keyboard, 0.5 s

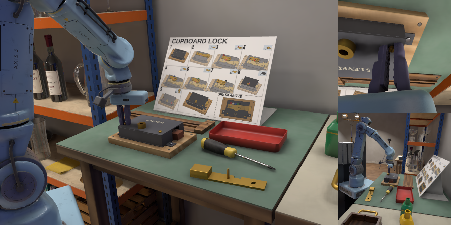R -155 304 857, 0 100 0, -96 0 26, 8. Base. Camera 375, -2 32 95, 100 7 0

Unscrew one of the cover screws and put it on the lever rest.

> r6 x8
